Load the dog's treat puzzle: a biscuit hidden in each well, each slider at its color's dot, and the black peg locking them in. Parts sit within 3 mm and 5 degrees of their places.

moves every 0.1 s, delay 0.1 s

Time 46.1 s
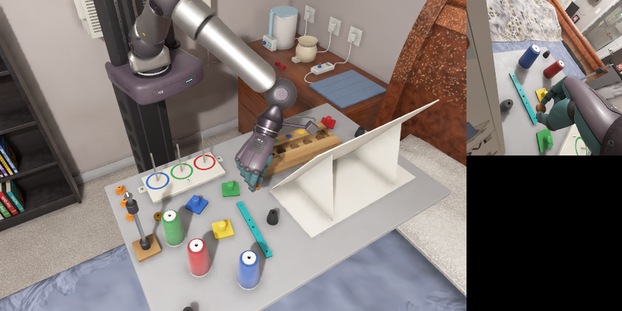C543 R518659400498600501441500419007t514532624i515563625m507545562r490543556l478541551e465560456

R527509567500509500500
R527509567499508499500
R527510567499508499500
R527511567500508499500
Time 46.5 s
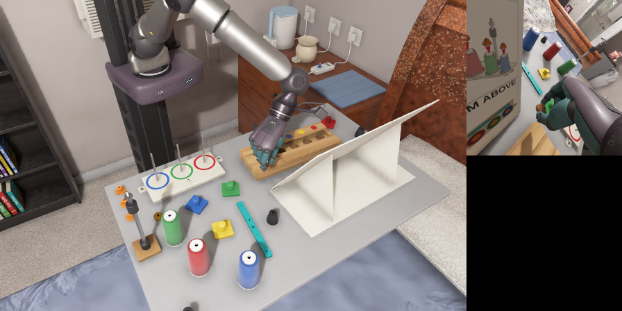C543 R526661419499600500435499424007t514532624i515563625m507545562r490543556l478541551e473560462

R526513566500509499500
R525515563500509499500
R523516558500508500500
R518516546500506500500
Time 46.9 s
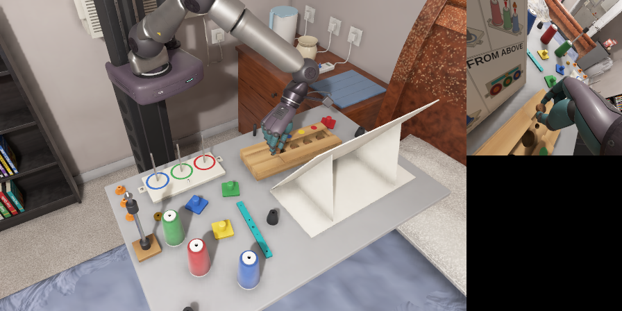C543 R535666439500600500428500431007t514532624i515563625m507545562r490543556l478541551e482564467

R511516531500504500500
R505513517
R501508507
hold
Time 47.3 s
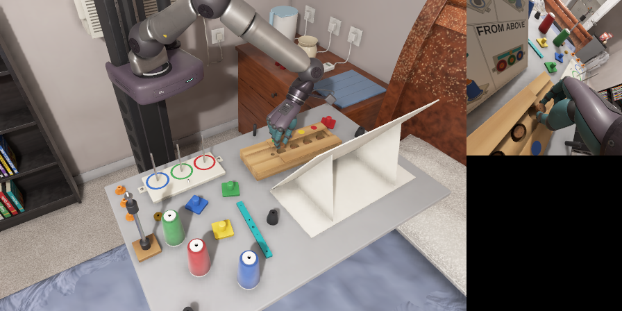C543 R539671447500600500425499433007t514532624i515563625m507545562r490543556l478541551e487567470

hold
Rt502508498
hold
hold
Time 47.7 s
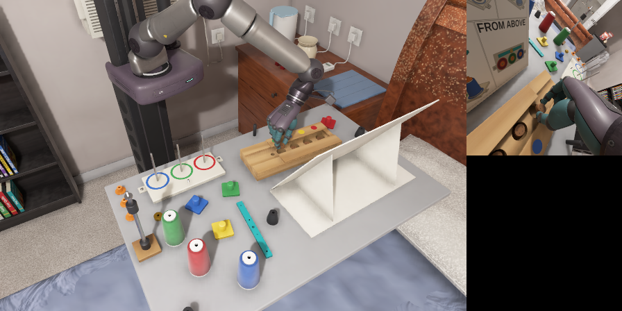C543 R539671448500600500425500433007t515532624i515563625m507545562r490543556l478541551e487567470

hold
hold
R498500499
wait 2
R500504501
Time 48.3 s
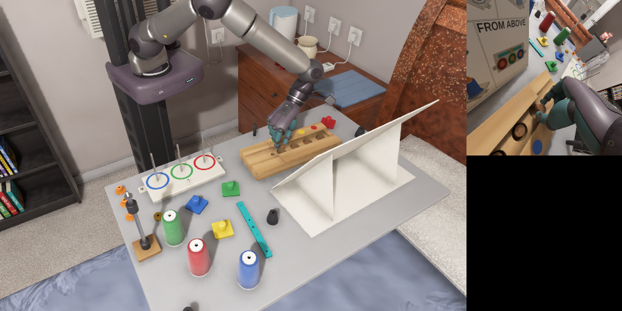C543 R539671447500600500425500433007t515532624i515563625m507545562r490543556l478541551e487567469

R501508502
R502512502
R501511501t500506498i501493498
R500508500t500502500i500498500
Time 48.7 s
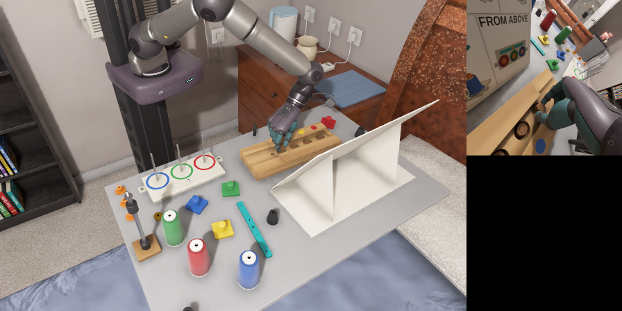C543 R539674448500600500425500434007t515532624i515563625m507545562r490543556l478541551e488570469

Rt500499500i500501500
Rt500497500i500503500
Rt500495500i500505500
hold
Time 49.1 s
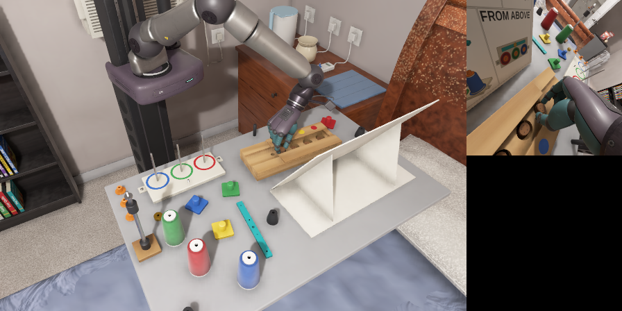C543 R539676448500600500425500434012t515529624i515567625m507545562r490543556l478541551e489570469

Rt500496500i500501500m500499503r500499502l500499501
Rm500499505l501498502
hold
Rm500499505r500500502l501498503
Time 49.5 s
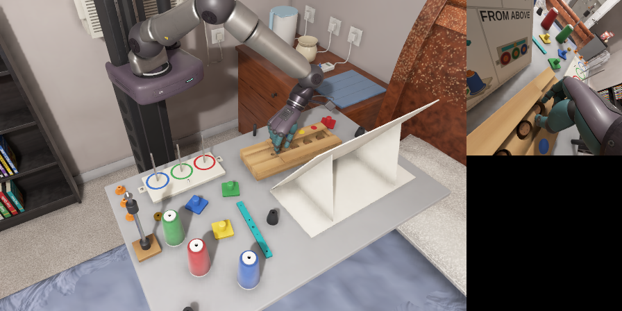C543 R540676448500600500425500433016t515526624i515568625m507544567r490542557l478540553e489570469

Ri500501500m500499505r500498506l500500505
Rm500500505l500500504
Rm499500504r500500504
Rr500500502l501500502
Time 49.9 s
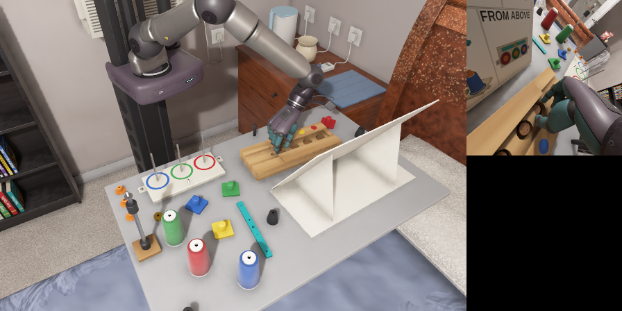C543 R540676448500600500425500433016t515525624i515569625m506543573r490541563l478539557e489570469

Rm500500502r500500502
R499496501i500499500r500500502l500500502
R499490501r500500502l500500501
R500488501501503496500
R501489501502506492500
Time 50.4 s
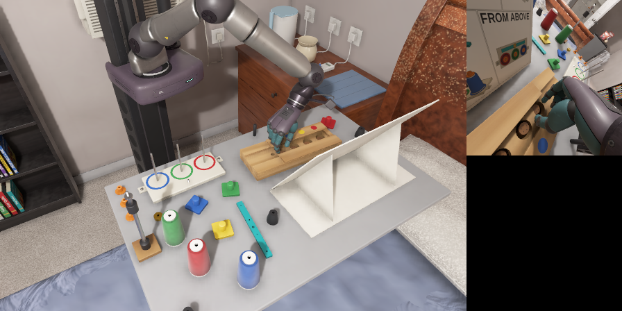C543 R540674448500600500425500434016t515525624i515569626m507543574r490540566l478539559e488569469

R502494502502510487500
R503497503503512483500
R504499504503513482500
R504500503503513482500e485487495
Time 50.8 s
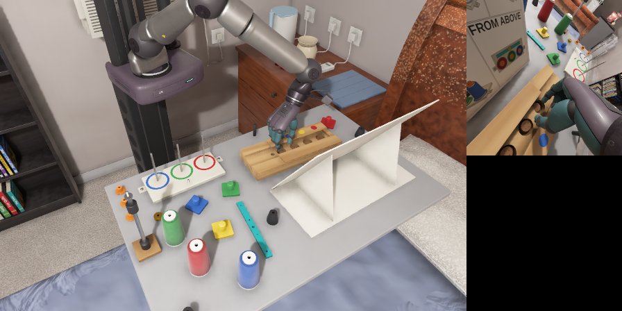C543 R542672449519598502418517445016t515525624i515569626m507543574r490540566l478539559e483565467

R503502503503511485500
R502506502502508489500
R500509501
R499510500
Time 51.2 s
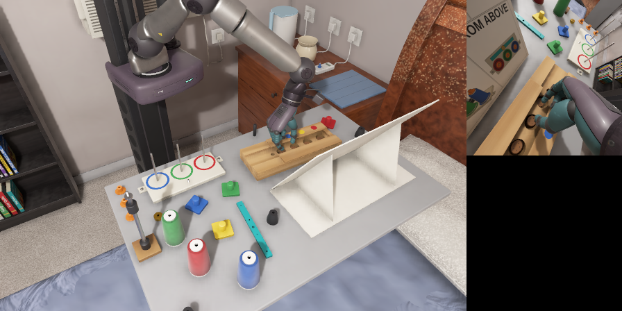C543 R543674450530595501416527452016t515525624i515569626m507543574r490540566l478539559e480563466

R498509500
R497505500
R496502501
R495501501
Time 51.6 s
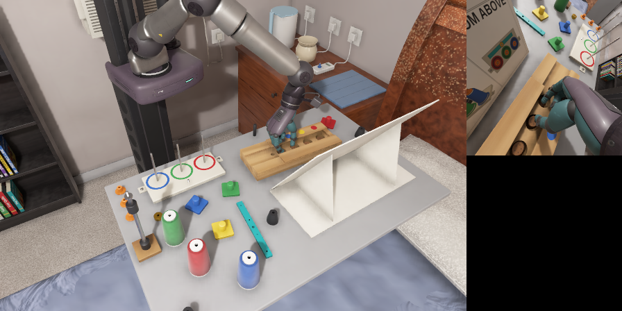C543 R543676449531595501416528453015t515525624i516567625m507543574r490540566l478539559e481564466

R495500501i499502500
hold
R498499501i499503500
R499497500
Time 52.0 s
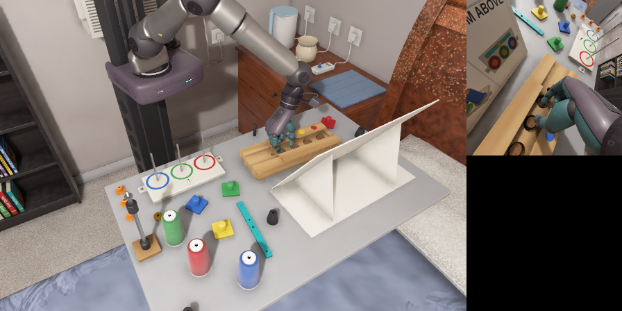C543 R542676450531595501416528452015t515525624i515567625m507543574r490540566l478539559e480564466

R499495500i499503501
R499493500
Ri500500501
Ri500499500
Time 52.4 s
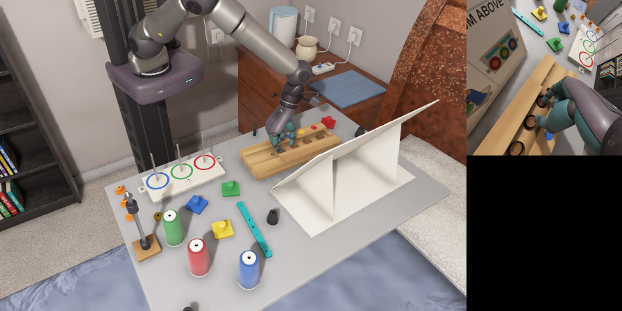C543 R542675450531595501416528453017t515525624i514570626m507543574r490540566l478539559e480563466

R498498500
Ri500499499
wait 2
R500494502
R502489504498498499500
R509485512495494497500
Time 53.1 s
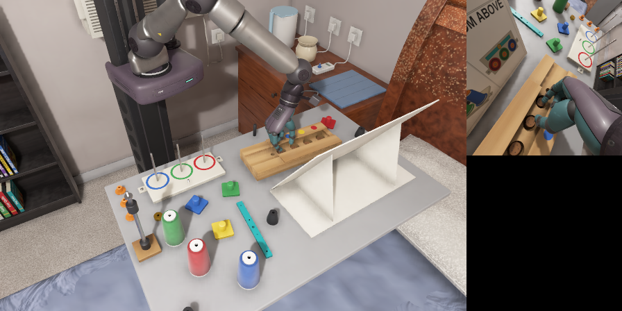C543 R542674450531595501416528453016t515525624i515569625m507543574r490540566l478539559e479562466

R515484520492490495500t500495500i500505500
R522486529490486493500
R525489533488484492500
R527492535487483491500
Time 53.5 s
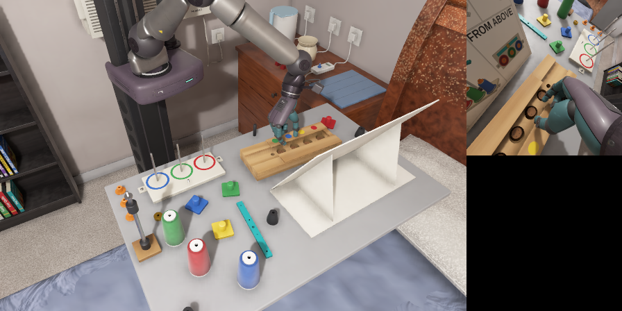C543 R548669456536593497424527441022t515521624i515573625m507543574r490540566l478539559e481558473

R527495535486482490500
R527496535486482490500
R528497536487482490500
R528498536487482491500
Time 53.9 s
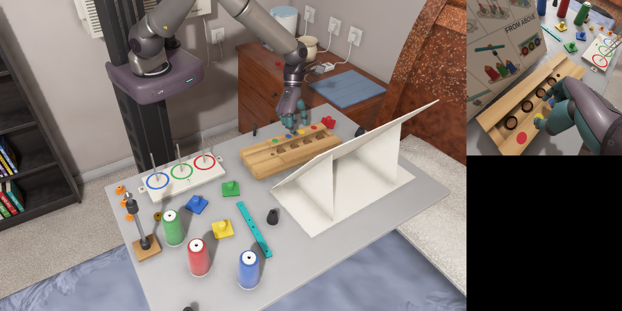C543 R557667467546588491440524424023t515521624i515574625m507543574r490540566l478539559e486557482

R528499535487483491500
R528500535486482491500
R528500535486483491500
R528501535486482491500
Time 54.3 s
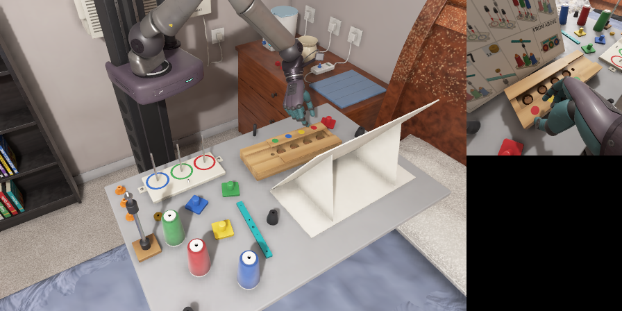C543 R569667479557581488460515409023t515520624i515574625m507543574r490540566l478539559e492559491

R529503534487483491500e519513532
R529506532488483491500
R528508529489485491500
R522511521491489494500
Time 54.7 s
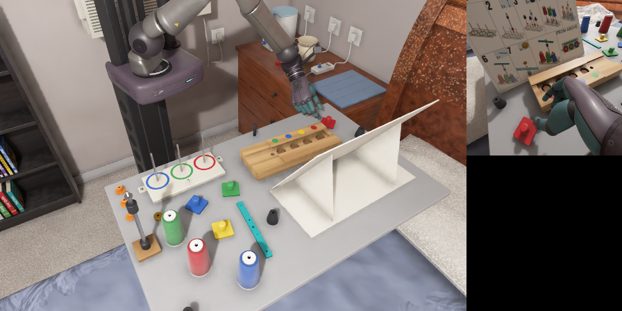C543 R578668489566575489477505403023t515520624i515574625m507543574r490540566l478539559e498563501

R515512513494493496500
R507509505
hold
hold
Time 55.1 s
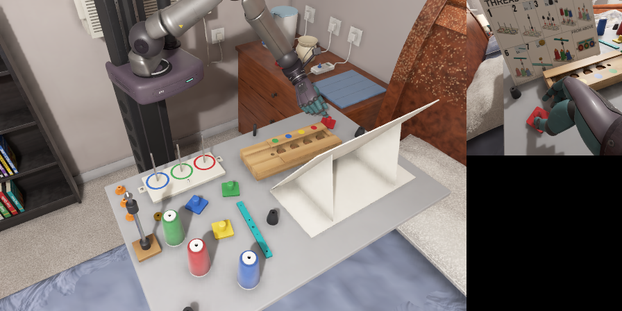C543 R583672493570571489485500401023t515520624i515574625m507543574r490540566l478539559e501567504

hold
R501505500t500504500i500496500
R504510500
R506515500t500501500i500498500
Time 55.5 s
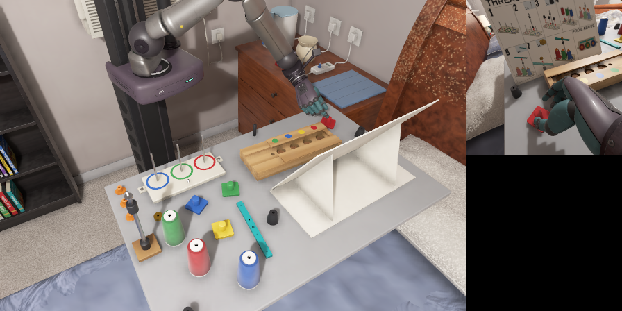C543 R583673493570571489485500401020t515522624i515572625m507543574r490540566l478539559e502569504

R506516499t501505499i501496499m500500499r500500499
R505516499t500504500i500496500m499500500r500499500
R504513499r500499500
R503509500t500503501i500498501m500500501r500500501
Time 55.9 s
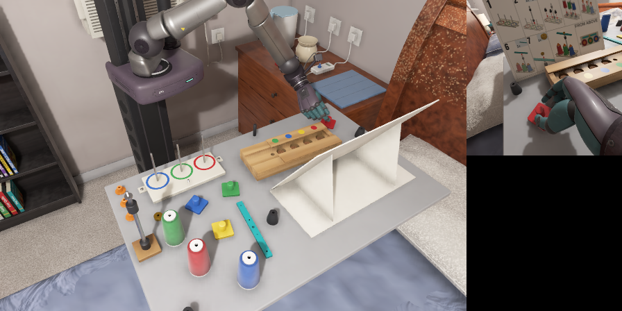C543 R586678493570571489485500401014t515527624i515568625m506543574r490540566l478539559e505574504

Rt500503500i500496500r500501500
Rt500504500i500495500
Rt500505500i500495500
Ri500495500
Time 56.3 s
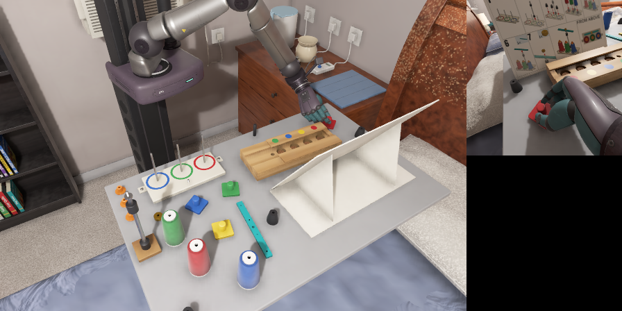C543 R587680493570571489485500401008t515530624i515564626m506543574r490540566l478539559e505575504

Rt500503499i500497499
R498496500t500509497i501490497m500500498r500500498l500500499
R498490500t501515495i502485495m500500497r500500497l501500497
R496478498t502517494i503484494m500500497
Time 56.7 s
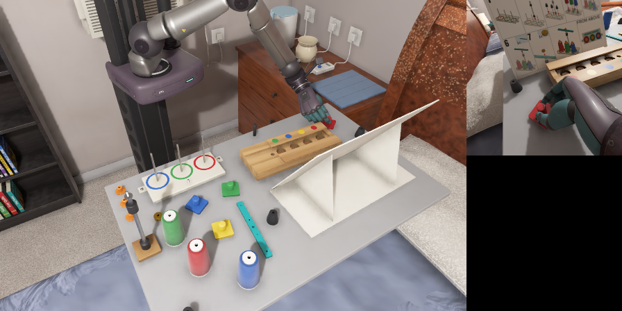C543 R586679493570571489485500401005t515532624i515562625m506543572r490540564l479539557e505574504

R491464494501502500500t502517494i503483494m500500497r500500497l501501497
R481457485501506500500m500500497r500500497
R468458475502510501500m500500497l500500498
R458465466502514502500m500500497r500500497l500500498
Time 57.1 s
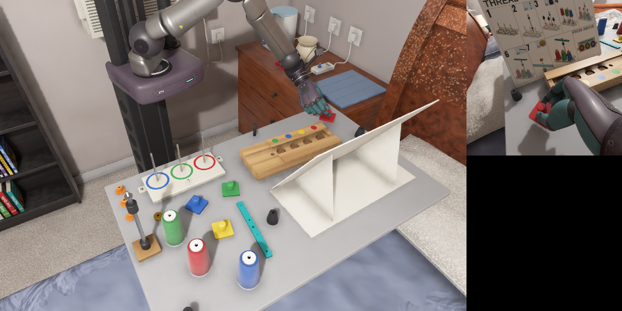C543 R582668489569571487480501402005t515532624i516561625m507544569r490540561l479540555e499564502

R451474460502516503500
R448483457502517503500m500500497r500501497l500501498
R446490455502518503500
R445494455502518503500m500500497r500501498l500501498
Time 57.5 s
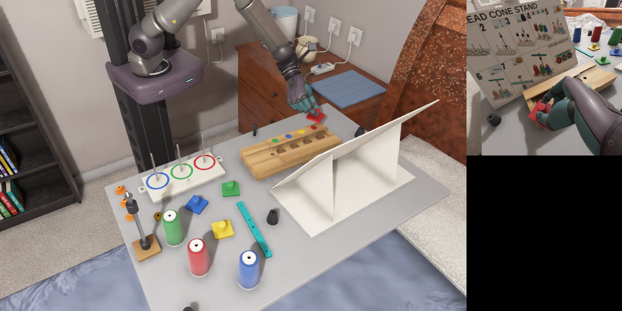C543 R566661476564574477463502407005t515533624i516561625m507544566r490541558l479541553e490555497

R445497455503518503500
R445499455503518503500
R445501455503519502500m500501498r499501499l500501499
R445503455502519502500
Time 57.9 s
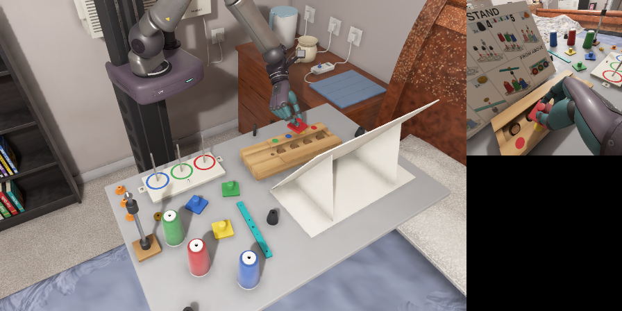C543 R548661461556576467445504416005t515533624i516561625m507544564r490542557l478541551e484550492

R445505456502518503500
R448507458502517503500
R453509462502516503500
R463512470502512502500
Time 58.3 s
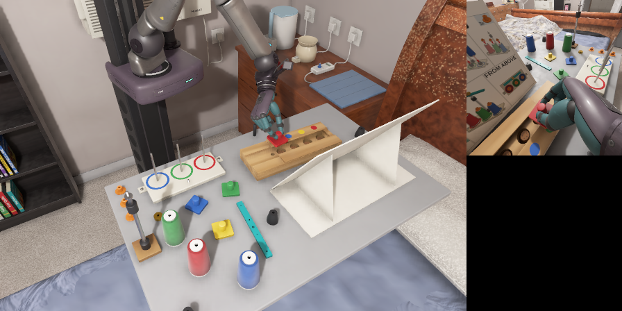C543 R531663447546579459430504429006t515533624i516561625m507545562r490542556l478542551e479549486

R475514480501508501500
R486513490
R494508496500502500500
hold
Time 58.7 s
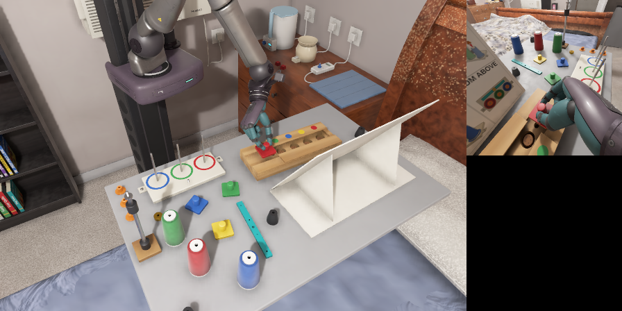C543 R525667442543579457425504434006t515533624i516561625m507545562r490542556l478542551e480550484

hold
R499499500
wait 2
R500502500500501501500
R502506500
R503509499500502501500
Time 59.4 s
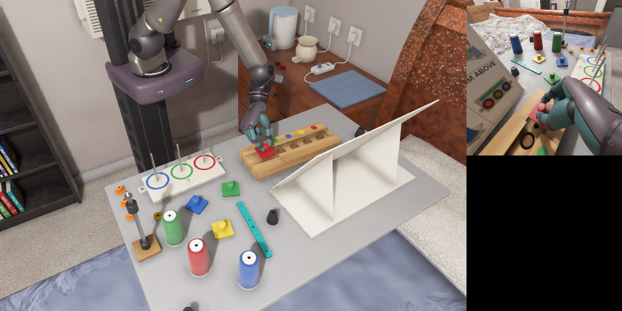C543 R525668441542580456425504434006t515533624i516561625m507545562r490542556l478542551e481551483

R503510498499501500500
R502509499495501498500
R499508502492500496500
R498506504490500495500
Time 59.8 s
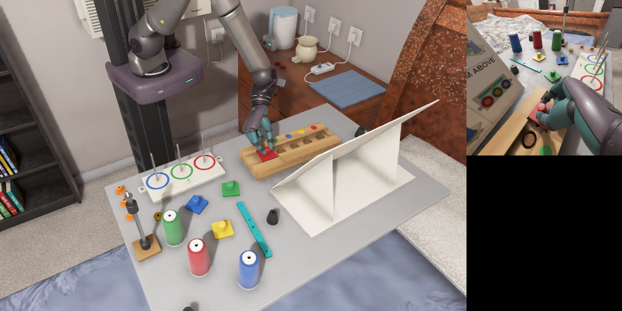C543 R526671441541579454424502436006t515533624i516561625m507545562r490542556l478542551e485555483

R498505505490500495500
R501503504
R504501504496500498500
R507500505
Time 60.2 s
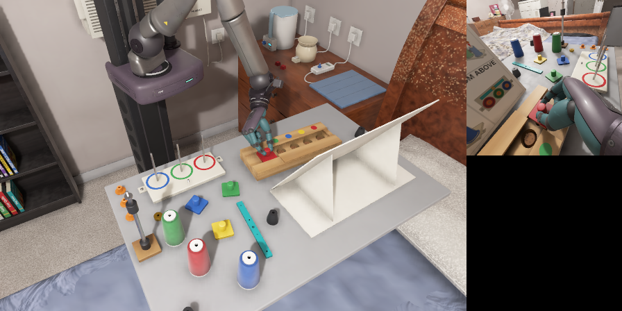C543 R526673442545572446424499436006t515533624i516561625m507545562r490542556l478542551e489558486

R507500505
R505500504
hold
hold
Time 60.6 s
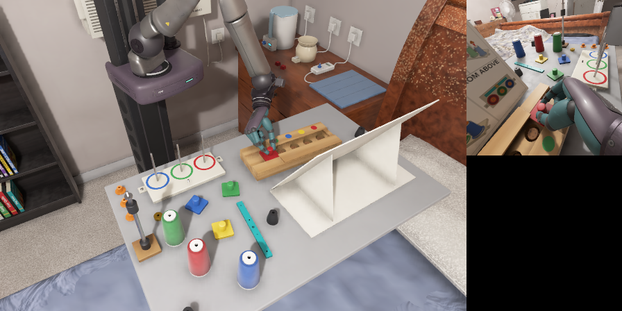C543 R529673443545571446424499435006t515533624i516561625m507545562r490542556l478542551e490559486

hold
R504499502
R511499505t503516495r500501499
R522500511
R532500516
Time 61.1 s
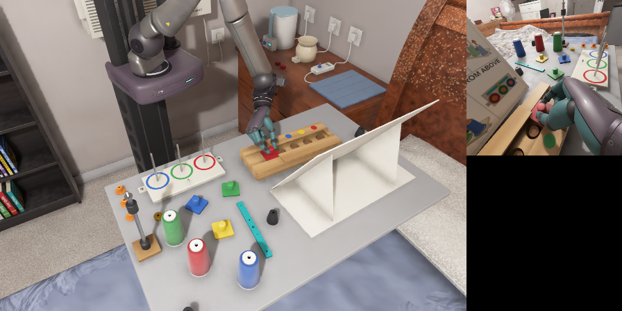C543 R531673444545571446424499435006t516533624i516561625m507545562r490543556l478542551e491560487

R539499520
R543500522
R544500523
R544500522
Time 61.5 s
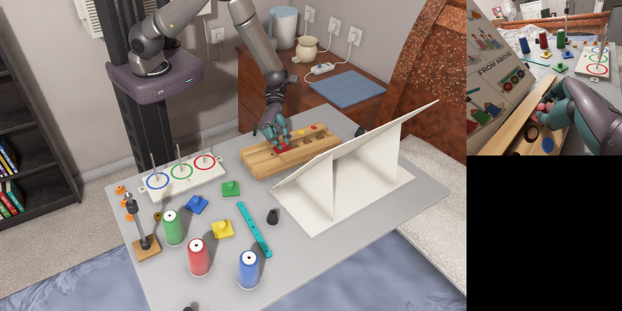C543 R543673450545571446424499435006t516532624i516561625m507545562r490543556l478542551e496565490

R545499523
R545500522
R545500523
R542500521
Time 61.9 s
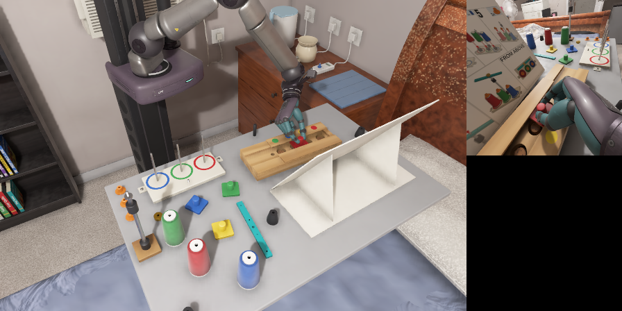C543 R558673458545571446424499436006t516532624i516561625m507545562r490543556l478542551e502572494

R536500518
R527500514
R519500510
R513500507
